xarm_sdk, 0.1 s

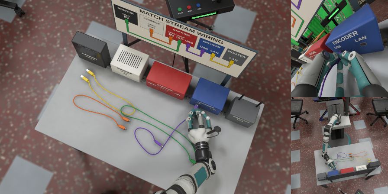R 799 -156 50, 86 47 -21, -21 -5 -98, 12, tips 0 -13 146, 12 -4 146, 8 11 146, -7 13 147, -14 -6 147. Base. Camera 387 -98 1403, 27 13 -95, 43 -90 0
arm.set_servo_cartesian([799.0, -155.5, 50.3, -101.9, 3.0, -61.7])
arm.set_gripper_position(64)
arm.move_thumb(0.0, -13.3, 146.0)
arm.move_index(11.7, -3.8, 146.0)
arm.move_middle(8.0, 10.7, 146.4)
arm.move_ring(-7.4, 13.3, 147.3)
arm.move_little(-14.1, -6.1, 146.9)
base.move(0.0, 0.0, 0.0)

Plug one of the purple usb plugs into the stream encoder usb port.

arm.set_servo_cartesian([799.9, -155.3, 51.2, -101.1, -2.5, -63.7])
arm.set_gripper_position(76)
arm.move_thumb(0.0, -15.0, 146.0)
arm.move_index(14.4, -4.7, 146.1)
arm.move_middle(9.0, 12.4, 146.4)
arm.move_ring(-9.0, 12.1, 146.3)
arm.move_little(-14.1, -4.1, 146.9)
